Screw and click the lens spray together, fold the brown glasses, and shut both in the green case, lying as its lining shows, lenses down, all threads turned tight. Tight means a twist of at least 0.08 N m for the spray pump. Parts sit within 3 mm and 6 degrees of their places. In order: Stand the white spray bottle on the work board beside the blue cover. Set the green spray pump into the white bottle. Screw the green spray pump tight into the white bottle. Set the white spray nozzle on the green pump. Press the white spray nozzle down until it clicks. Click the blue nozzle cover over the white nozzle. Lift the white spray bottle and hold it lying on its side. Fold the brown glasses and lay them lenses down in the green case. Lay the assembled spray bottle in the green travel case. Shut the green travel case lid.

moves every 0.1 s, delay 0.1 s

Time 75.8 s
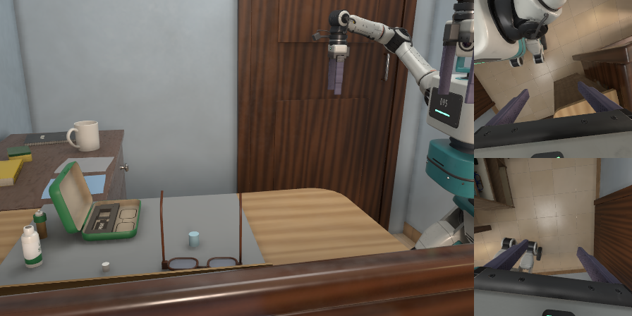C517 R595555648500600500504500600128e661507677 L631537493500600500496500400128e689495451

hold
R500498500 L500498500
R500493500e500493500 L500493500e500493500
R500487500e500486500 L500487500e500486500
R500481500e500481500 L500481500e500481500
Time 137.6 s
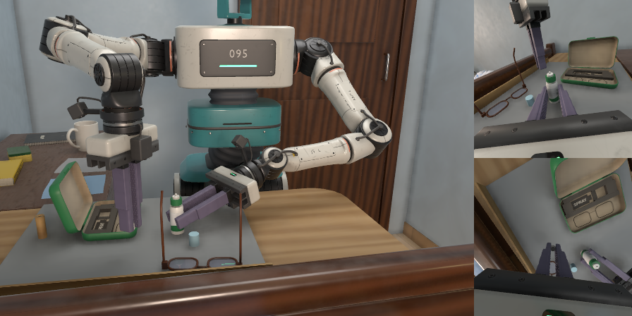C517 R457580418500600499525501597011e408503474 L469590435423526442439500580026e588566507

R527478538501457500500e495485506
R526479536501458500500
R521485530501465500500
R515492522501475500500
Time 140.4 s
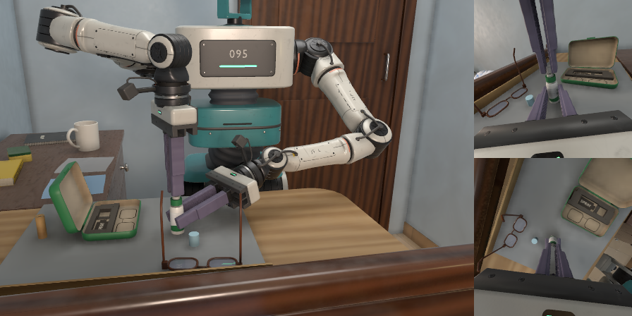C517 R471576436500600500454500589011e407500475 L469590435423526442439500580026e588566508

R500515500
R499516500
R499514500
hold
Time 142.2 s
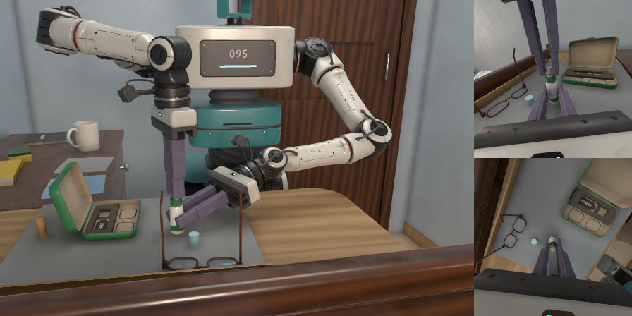C517 R471575436500600499453501589018e407500476 L469590435423526442439500580026e588566507

R498490499
R499494499
hold
hold
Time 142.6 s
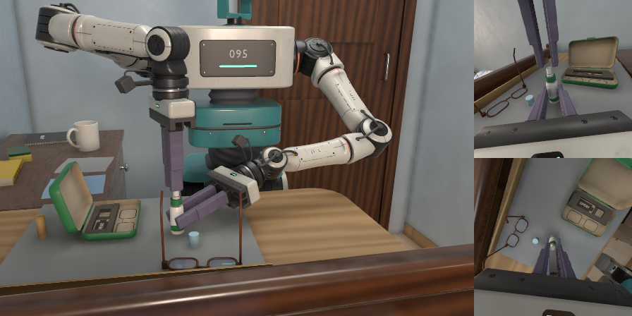C517 R470573436500600499453500589018e407499476 L469590435423526442439500580026e588566507

R500500500501500500482
Re502496500
hold
hold
hold
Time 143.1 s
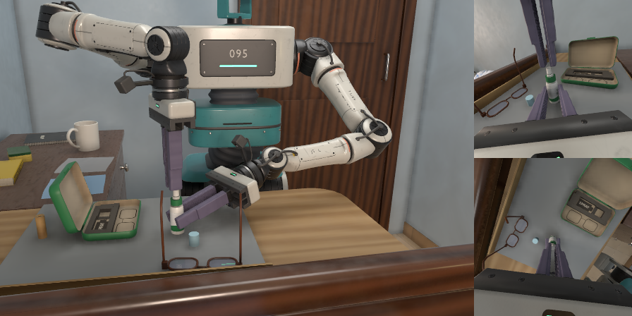C517 R470573436500600500453500589000e407498476 L469590435423526442439500580026e588566507

hold
R500501500
R500503500
R500506500
R500508500
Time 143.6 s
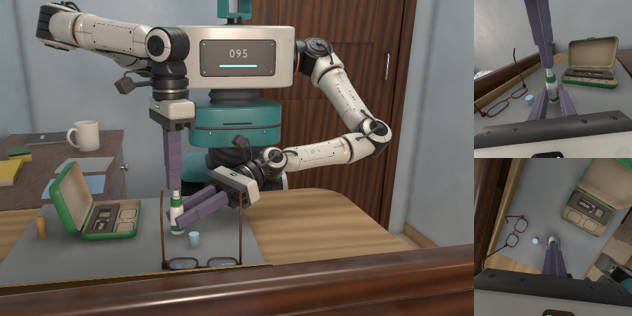C517 R470574436500600500453500588000e407498476 L469590435423526442439500580026e588566507

R500510500
R499514500
R499517500
R499519500
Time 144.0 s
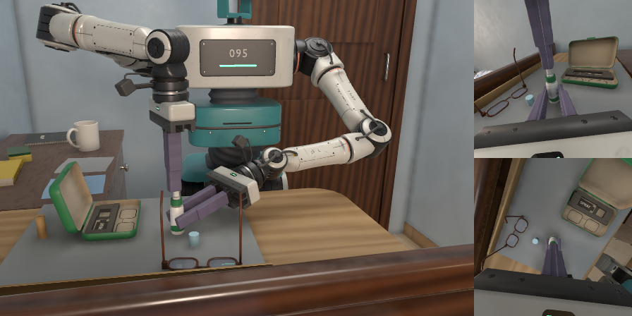C517 R470574436500600499453501589000e407499476 L469590435423526441439500579026e588566508

R499520500
hold
hold
R499516500
R499510500501499501500
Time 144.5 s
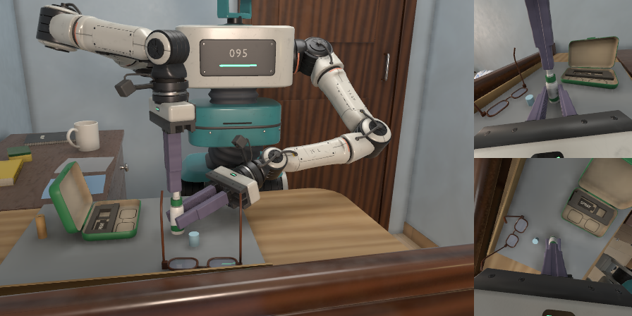C517 R470574436500600499453501588000e407499476 L469590435423526441439500579026e588566508

R501498499500495501500
R503484496500489500538
R508468491500478499500
R512464488500467500500
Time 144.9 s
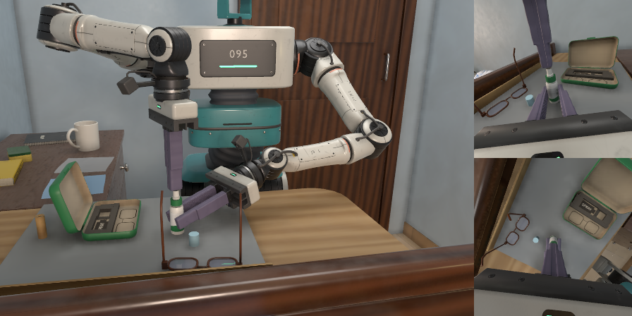C517 R471569435500600500442500582000e409497475 L469590435423526442439500580026e588566507

R516481483500461501500
R517502481500458500500
R514524485500456500500e518513491
R510539489499456500500
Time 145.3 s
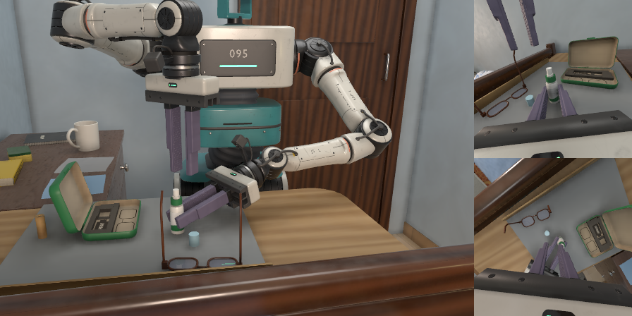C517 R478564427500600501406500534038e419499471 L469590435423526442439500580026e588566507

R507545492499459500500
R505543494500464500500
R503534496500475500500
R502524498499486500500
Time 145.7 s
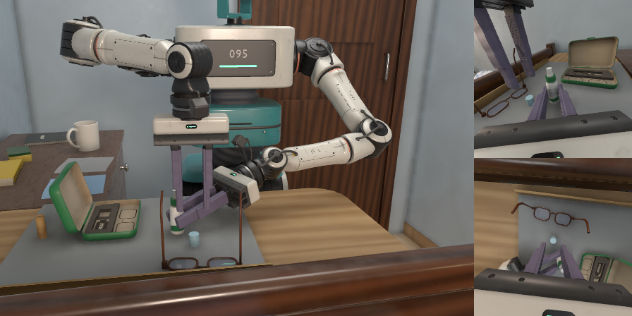C517 R481583424499600501403500477038e422509469 L469590435423526442439500580026e588566507

R501514499499494500500
R500507500
hold
R500501500
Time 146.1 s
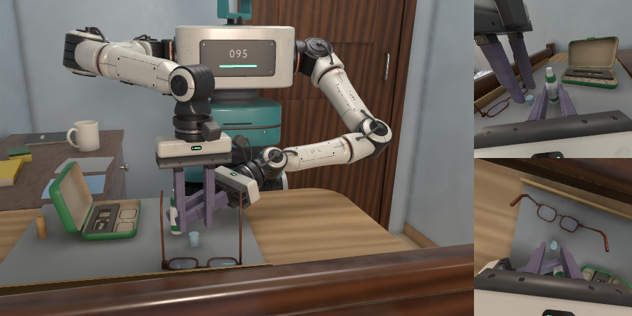C517 R481588424499600500405499469038e422511469 L469590435423526442439500580026e588566507

hold
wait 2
R499502501
R498506501
R498511501500500499500
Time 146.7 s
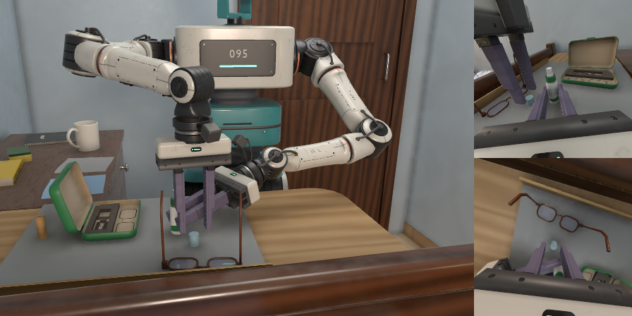C517 R481590424499600500405499469038e422511469 L469590435423526442439500580026e588566507

R498515501
R498513501
R500509500
hold
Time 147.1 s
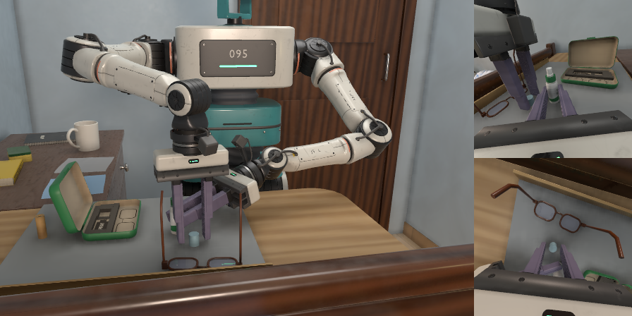C517 R481595424500600500405500469038e421514469 L469590435423526442439500580026e588566507

hold
R500500500500500500475
hold
hold
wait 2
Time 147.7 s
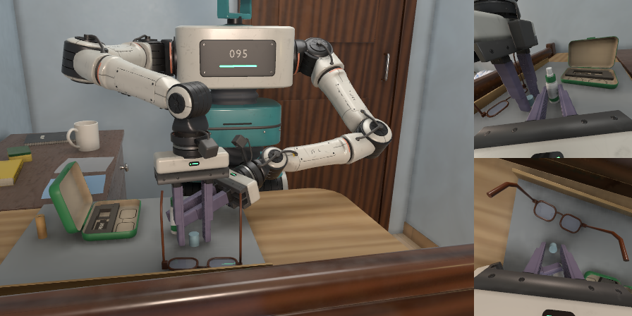C517 R481595424500600500405500469019e421514469 L469590435423526442439500580026e588566507

hold
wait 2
R500494500500501500500
R499486500500503500500
R498473502500511500500
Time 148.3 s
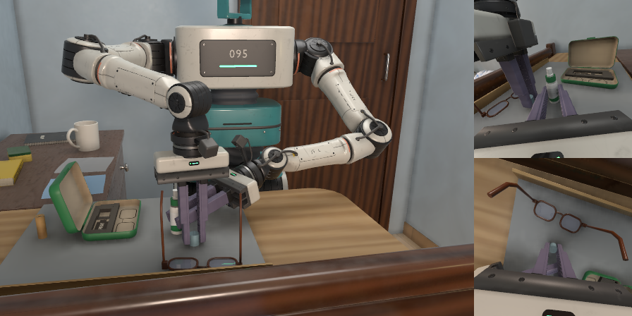C517 R481594424500600500405500470018e421513469 L469590435423526442439500580026e588566507

R497463504500521500500
R495456506501532500500e493475505
R493455508501540500500e490472508
R488463514500543500500
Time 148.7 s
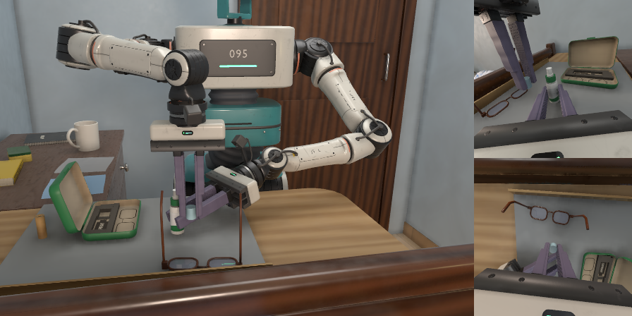C517 R479577426501600500400501508018e417502471 L469590435423526442439500580026e588566507

R484475519500541500500
R482489520501534500500
R484500517501525500500
R491506511501514500500
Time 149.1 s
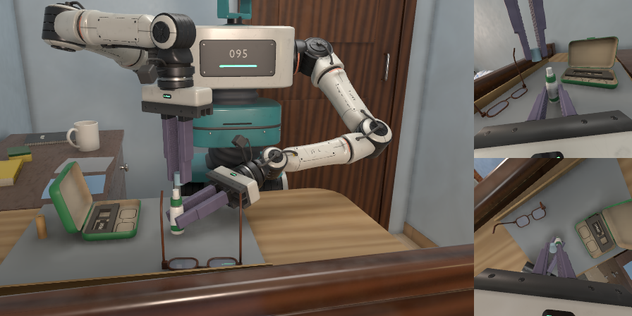C517 R472568434500600499420501560018e407498476 L469590435423526442439500580026e588566507

R497508504501505500500
R499507501
R500504500
R500502500
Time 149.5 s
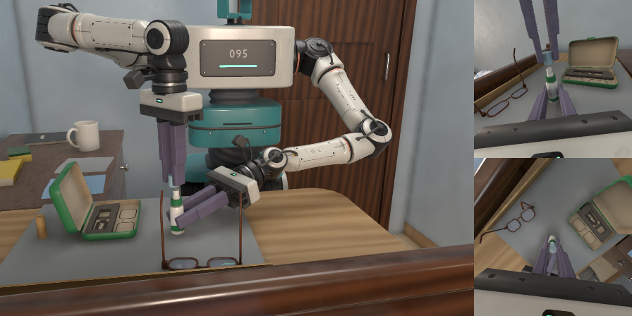C517 R470570436500600500426500567018e406499476 L469590435423526442439500580026e588566507

hold
hold
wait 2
R501500500
R502500500
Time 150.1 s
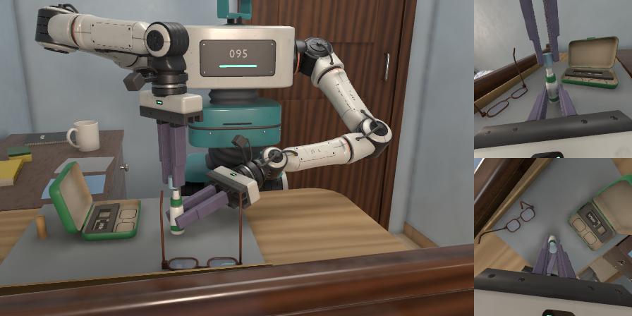C517 R470571436500600500425500567018e407499476 L469590435423526442439500580026e588566507

R503500501
hold
R501500501
hold
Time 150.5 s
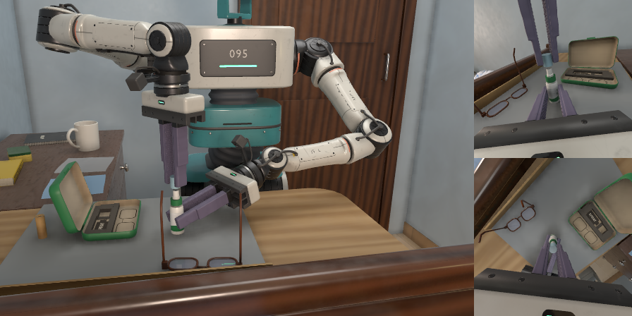C517 R471571437500600500425500567018e407499476 L469590435423526442439500580026e588566507

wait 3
R500501500
R500503500
R500508500
R500512500
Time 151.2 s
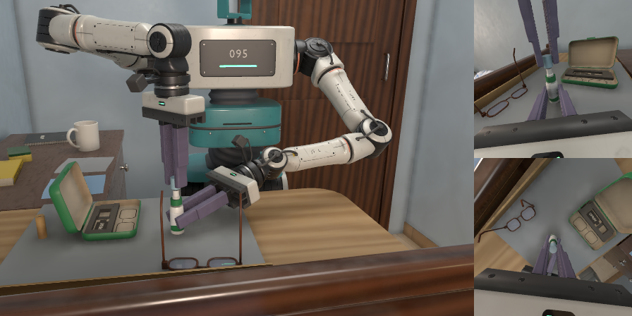C517 R471572437500600500425500567018e407500475 L469590435423526442439500580026e588566507

R500513500
R500513500
R500512500
R500512500
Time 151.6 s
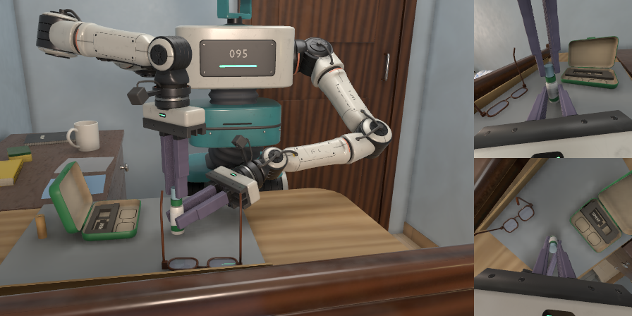C517 R471577437500600500425500567018e407502475 L469590435423526442439500580026e588566507

R500515500500500500500e501502499
R500516500
hold
R500512500
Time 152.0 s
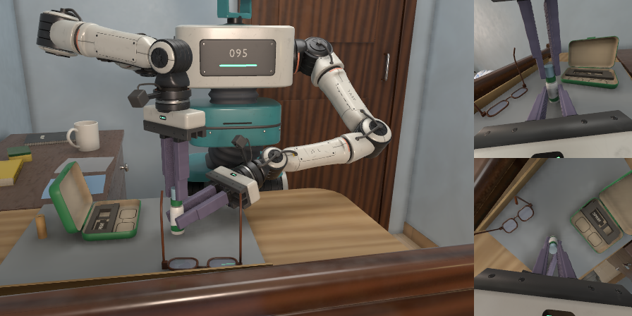C517 R471578437500600499426501567018e407501475 L469590435423526441439500579026e588566508

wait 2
R500510500
R500508500
R500506500
R500503500
R500501500
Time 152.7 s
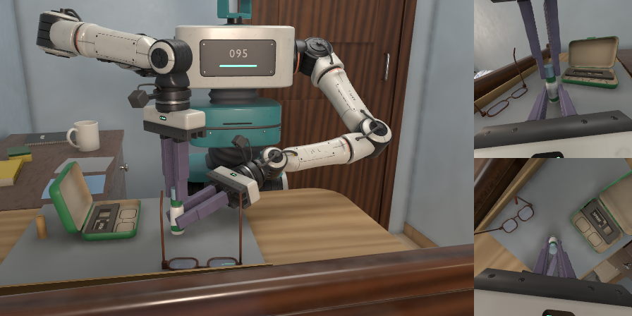C517 R471578437500600499426500567018e407502475 L469590435423526441439500579026e588566508

R500500500500500500517
hold
hold
hold
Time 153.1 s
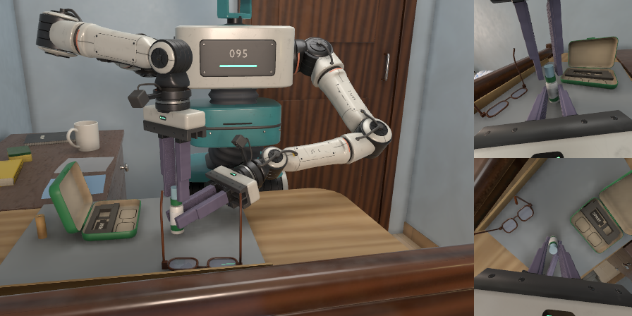C517 R471578437500600499426500567035e407501475 L469590435423526442440500580026e588566507

R500499500
R500494500
R500486500500501500500
R500473499499505499500
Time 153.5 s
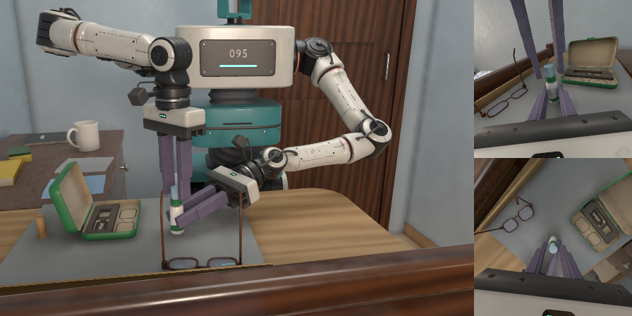C517 R471575437500600499426500567035e407500475 L469590435423526442439500580026e588566507

R502462498498509499500 L500500500
R508462493497513498500 L500495500
R517469486497517497465 L500489500499500499500
R528482477497519497500 L501478499495500497500
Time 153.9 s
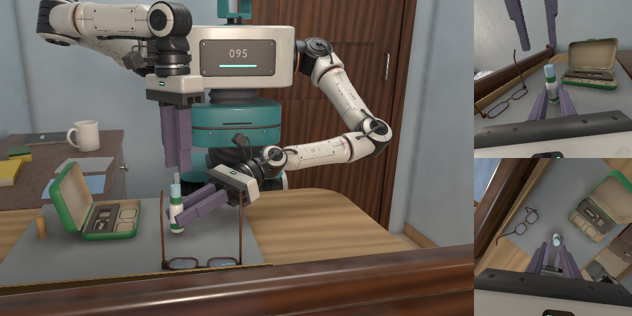C517 R475560433503600495441506580035e409494476 L469588435423526441439501580026e588564507

R538493470496520497500 L501467499488501494500
R543499466496520496500 L501460499480502489500
R543500465496520495500e547500490 L500457499474502485500
R543500465496520495500 L499458501471502482500
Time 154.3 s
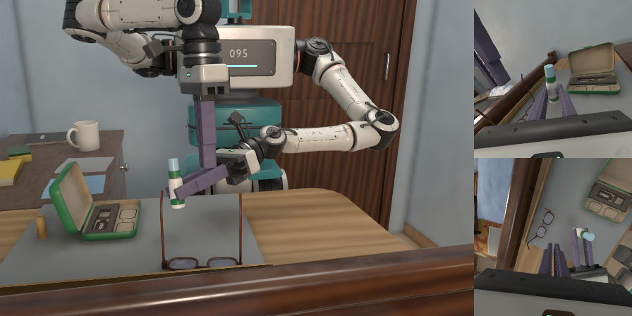C517 R493558419506599490468512594000e429493471 L469571434426521436444533576026e590556502

R542500465496519495500 L498462505469501480500e499483489
R536501470496517496500 L496473515470500480500e495491493
R528501476497513496500 L493485525470499480500e492490491
R517500485497508497500 L491496530470498479500e486485486
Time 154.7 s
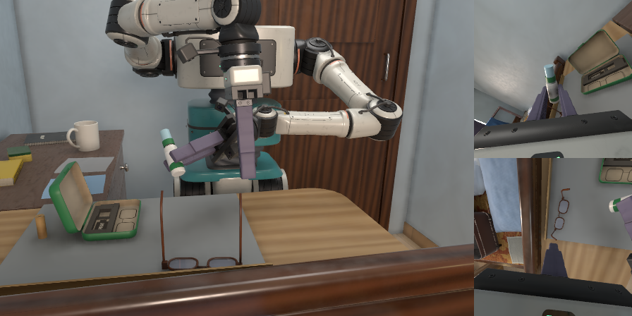C517 R509557406509598484494517598000e450497470 L468559441431511429462578549026e589550497

R507501493 L492506528472497478500e480483483
R502501497 L495518519474496478500e477485484
R500501499500500500500 L498525509476496479500e475487486
R500500499 L500522502482497485500e479490490
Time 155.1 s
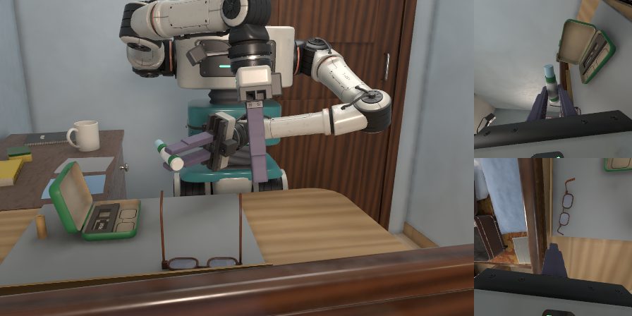C517 R510558405509598482497518598000e453498471 L465565450437502422491599510026e579544490

L500516500490498490500e486494494
L500508500496499495500
hold
hold
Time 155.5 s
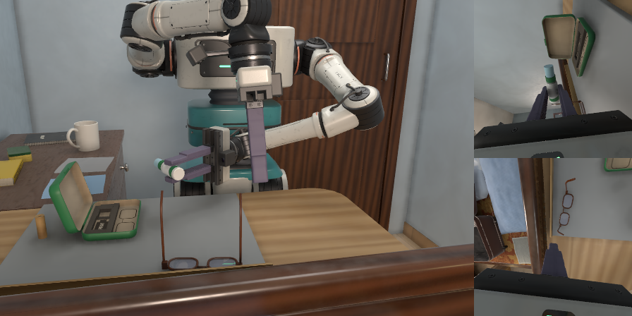C517 R511558404509598482497518598000e453498471 L465569450439500421500600500026e575542489

R500500500
R500501500
R500506500
R500514500
R499526500501501501500
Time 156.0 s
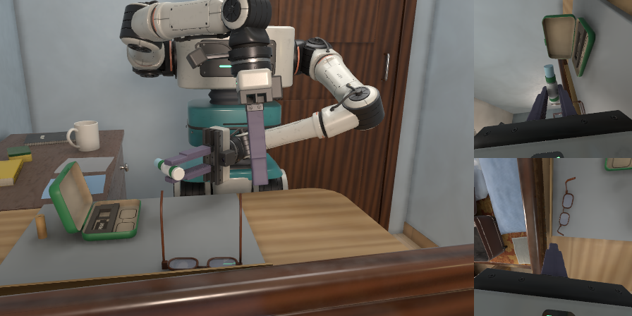C517 R511560404509598482497518598000e452499470 L465569450439500421500600500026e575542489

R498535499502501501500
R495534499503500501500
R491528499503500501500
R485519500503500502500
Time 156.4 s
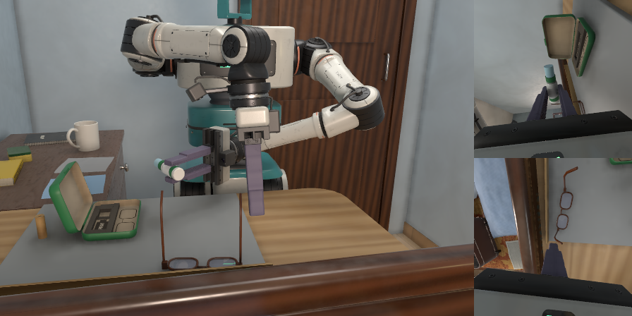C517 R508575404507599486497514599000e453506469 L465569450439500421500600500026e575542489

R479511499504500503500
R476509499505500503500
R477510500505500502500
R479513499504500502500
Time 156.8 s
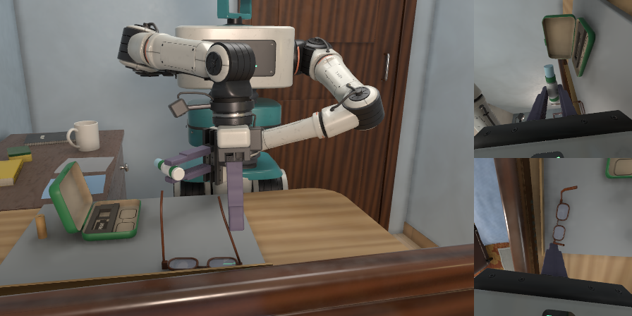C517 R499580404503600493497507600000e450509468 L465569450439500421499600500026e575542489

R480516499504500503500
R481518499504501502500
R483519500503500501500
R485519499502500501500
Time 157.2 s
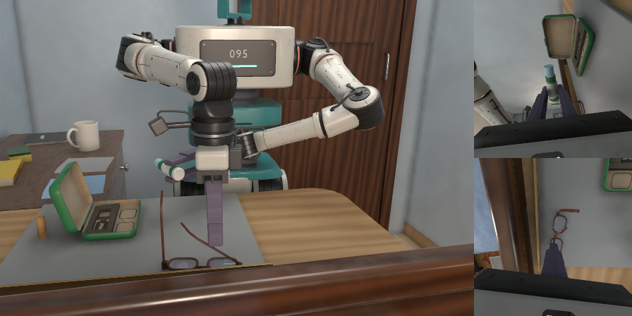C517 R490587404501600499497501600000e449514467 L465569450439500421500600500026e575542489

R488518499
R494514500
R497510500
R498506500
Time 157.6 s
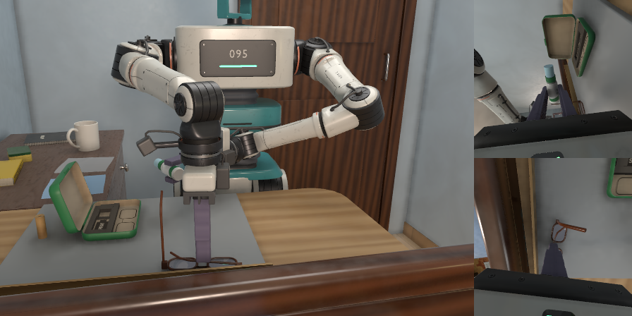C517 R487594403500600500497500600000e448517467 L465569450439500421500600500026e575542489

R499500499
R499491496499500500500
R497482492498500500500
R491474486495500499500
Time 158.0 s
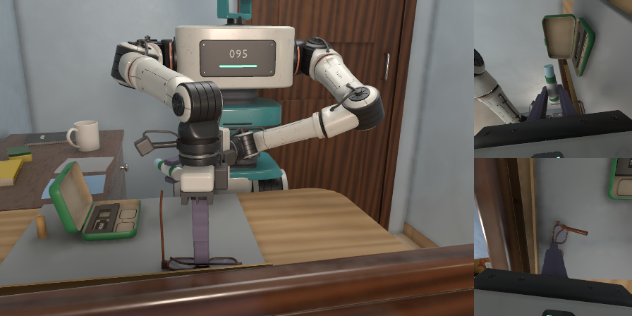C517 R486590401500600498497502600000e448516467 L465569450439500421499600500026e575542489

R485471481493500498500
R476474482494500498500
R470480487496500499500
R464485493
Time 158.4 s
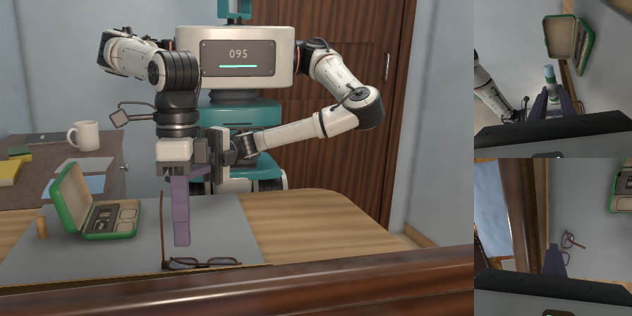C517 R476579394502599489498511599000e438509467 L465569450439500421499600500026e575542489

R463489499501500501500
R471494508504500501500
R482497514506500501500
R491498518506500502500
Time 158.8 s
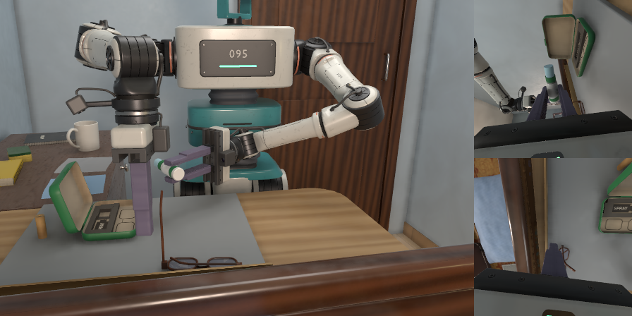C517 R463576397501600494497506600000e428507468 L465569450439500421500600500026e575542489

R498499519505500502500
R501500513504500501500
R503501506
R508503502
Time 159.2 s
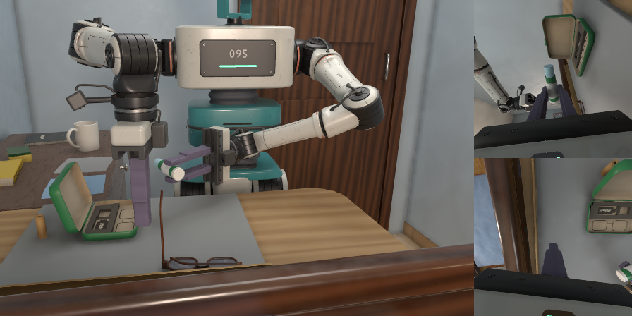C517 R463576402500600499497501600000e426506468 L465569450439500421500600500026e575542489

R513504501
R519504500
R522505500
R523509501
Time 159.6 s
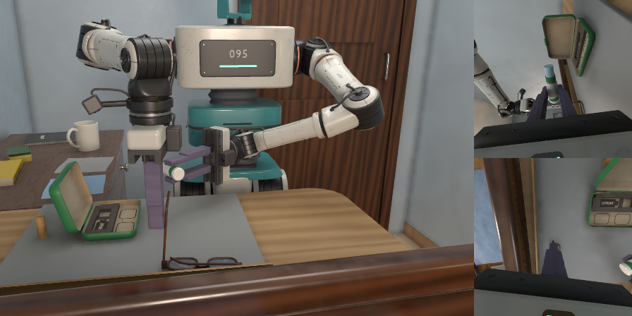C517 R471578403500600500497500600000e432508467 L465569450439500421499600500026e575542489

R522512501
R521514501
R519517501
R518518500
